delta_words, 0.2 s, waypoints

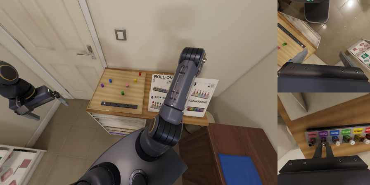R 412 647 602, 0 100 0, -95 0 32, 13. L -392 416 192, 0 100 0, -82 0 -58, 110. Base. Head -35 55. Camera 739, 0 82 57, 100 0 0

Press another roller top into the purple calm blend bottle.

R up 4 tipaway 0 close 13 L right 1 up 1 tipaway 0
